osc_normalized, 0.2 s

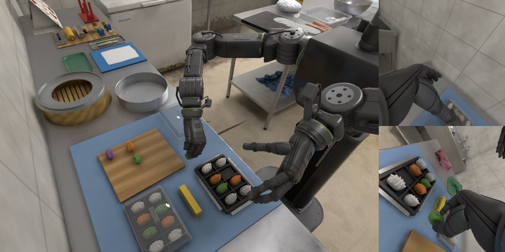R 521 -164 108, 34 -3 -94, 17 99 3, 6, tips 13 25 104, 13 51 105, 6 36 58, -8 35 51, -18 34 47. L 545 59 315, 65 -59 -48, -61 -78 14, 81, tips 13 10 103, 18 -89 104, 3 -90 105, -11 -90 102, -24 -88 86. Camera 772 181 671, -40 -57 -72, -82 57 0

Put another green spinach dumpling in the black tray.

[-0.220, 0.203, -0.014, 0.002, 0.013, 0.095, 0.93, 0.000, 0.000, 0.000, 0.000, 0.000, 0.000, 0.000, 0.000, 0.000, 0.000, 0.000, 0.000, 0.000, 0.000, 0.000, -0.001, 0.002, 0.000, 0.000, 0.000, 0.000, -1.00, 0.000, 0.000, 0.000, 0.000, 0.000, 0.000, 0.000, 0.000, 0.000, 0.000, 0.000, 0.000, 0.000, 0.000, 0.000]
